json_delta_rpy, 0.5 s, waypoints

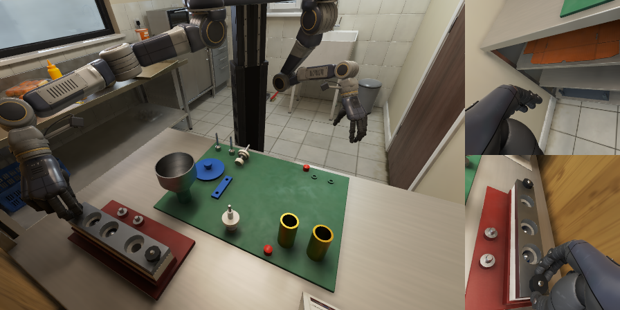R 475 -658 919, 1 0 -100, 95 31 1, 22, tips 15 32 123, 24 69 125, 6 68 125, -9 40 63, -21 39 57. L 302 269 833, -9 0 -100, -100 0 9, 96, tips 15 12 123, 21 -106 124, 4 -106 125, -13 -107 122, -28 -104 102. Base. Camera 898 -341 1321, -76 17 -63, 26 96 -6

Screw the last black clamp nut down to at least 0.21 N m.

{"right": {"position": {"x": -1.1, "y": -0.4, "z": 0.6}, "rotation": {"roll": -0.3, "pitch": 0.4, "yaw": -20.2}, "grip": 0.05, "thumb": {"thumb_x": 3.0, "thumb_y": 24.7, "thumb_z": -9.6}, "index": {"index_x": -1.5, "index_y": -14.1, "index_z": -4.1}, "middle": {"middle_x": -0.1, "middle_y": -14.3, "middle_z": -5.4}, "ring": {"ring_x": -0.5, "ring_y": 0.5, "ring_z": -5.1}, "little": {"little_x": 0.6, "little_y": 0.1, "little_z": -3.4}}, "left": {"position": {"x": 0.0, "y": 0.4, "z": -0.1}}}
